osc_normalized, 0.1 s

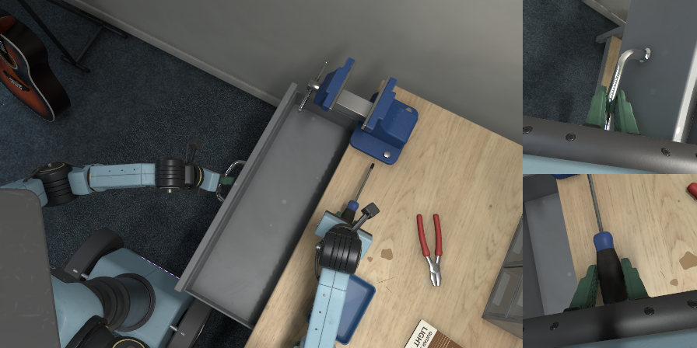R 492 -489 941, 48 -1 -88, -2 -100 1, 33. L 477 -163 769, 39 -46 -79, 1 -86 51, 12. Camera 270 -385 1951, 22 12 -97, 48 -88 0

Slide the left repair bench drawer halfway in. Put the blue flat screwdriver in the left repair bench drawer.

[-0.109, 0.099, 0.000, 0.000, 0.000, 0.000, 0.59, -0.002, -0.095, 0.000, 0.000, 0.000, 0.000, 1.00]
